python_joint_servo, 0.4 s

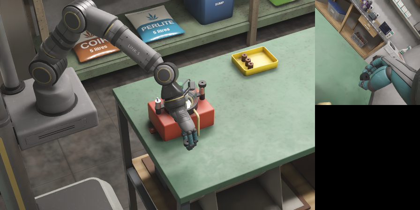R joints 39 28 -15 91 -28 35 59, 348 -449 71, 0 -1 -100, 0 -100 1, 19, tips 13 24 105, 20 55 105, 6 55 105. Torso joints 498. Base. Camera -146 -1448 1173, 29 70 -65, 91 -41 -5
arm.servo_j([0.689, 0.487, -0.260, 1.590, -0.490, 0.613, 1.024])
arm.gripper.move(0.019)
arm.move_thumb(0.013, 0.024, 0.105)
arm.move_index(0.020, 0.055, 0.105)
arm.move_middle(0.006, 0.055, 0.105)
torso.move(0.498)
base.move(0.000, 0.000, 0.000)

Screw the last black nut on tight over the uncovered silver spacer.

arm.servo_j([0.505, 0.108, -0.268, 1.839, -0.602, 0.819, 1.143])
arm.gripper.move(0.004)
arm.move_thumb(0.013, 0.031, 0.103)
arm.move_index(0.019, 0.051, 0.104)
arm.move_middle(0.005, 0.052, 0.104)
